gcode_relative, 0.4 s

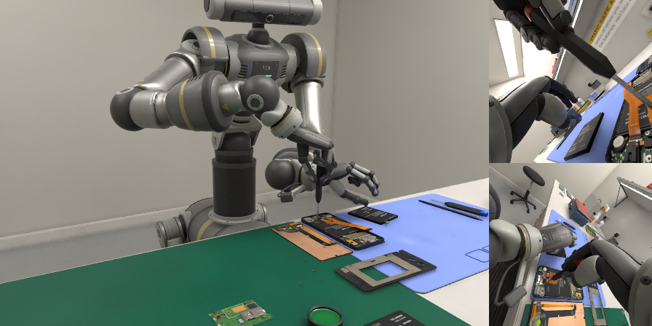R 673 -139 97, 7 11 -99, 39 91 13, 1, tips 13 33 104, 21 47 106, 4 46 105, -8 36 47, -19 35 43. L 705 -28 50, 63 53 -56, -52 -25 -82, 19, tips 13 -24 104, 20 -55 105, 6 -55 105, -8 -34 56, -18 -32 50. Camera 1250 -619 298, -86 46 -23, 48 88 0

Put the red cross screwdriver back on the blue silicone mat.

T1 G91 G1 X0.0 Y0.0 Z0.0 A-0.8 B0.7 C-4.4 S0.2
T2 G91 G1 X0.0 Y0.0 Z0.0 A0.0 B0.0 C0.0 S18.9
